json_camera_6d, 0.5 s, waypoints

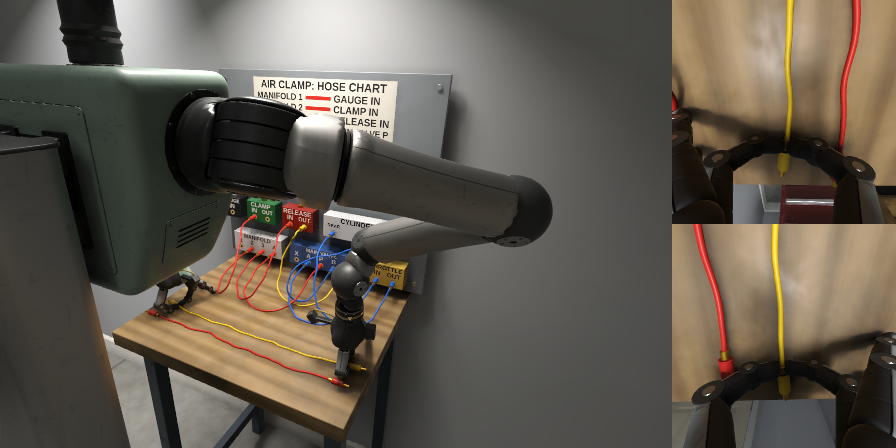R 25 323 828, -1 91 42, 30 -40 87, 3, tips 0 -13 127, 23 100 131, 0 8 129, -23 102 130. L -432 233 1017, 0 91 41, -54 35 -77, 0, tips 0 12 126, 23 -98 133, 0 -6 127, -23 -98 133. Base. Camera 604, 3 -93 -37
{"right": {"position": [0.025, 0.323, 0.828], "rotation": [-0.954, -0.138, 0.265, 0.298, -0.401, 0.866], "gripper": 0.003, "thumb": [0.000, -0.013, 0.127], "index": [0.023, 0.100, 0.131], "middle": [0.000, 0.008, 0.129], "ring": [-0.023, 0.102, 0.130]}, "left": {"position": [-0.432, 0.233, 1.017], "rotation": [0.844, 0.224, -0.487, -0.536, 0.347, -0.770], "gripper": 0.000, "thumb": [0.000, 0.012, 0.126], "index": [0.023, -0.098, 0.133], "middle": [0.000, -0.006, 0.127], "ring": [-0.023, -0.098, 0.133]}, "base": [0.000, 0.000, 0.000]}

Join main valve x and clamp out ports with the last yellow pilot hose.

{"right": {"position": [0.026, 0.321, 0.828], "rotation": [-0.954, -0.138, 0.266, 0.299, -0.403, 0.865], "gripper": 0.000, "thumb": [0.000, 0.007, 0.114], "index": [0.023, 0.088, 0.140], "middle": [0.000, -0.021, 0.104], "ring": [-0.023, 0.090, 0.139]}, "left": {"position": [-0.432, 0.229, 1.014], "rotation": [0.844, 0.224, -0.488, -0.537, 0.347, -0.769], "gripper": 0.000, "thumb": [0.000, -0.007, 0.115], "index": [0.023, -0.087, 0.140], "middle": [0.000, 0.020, 0.107], "ring": [-0.023, -0.089, 0.140]}, "base": [0.000, 0.000, 0.000]}
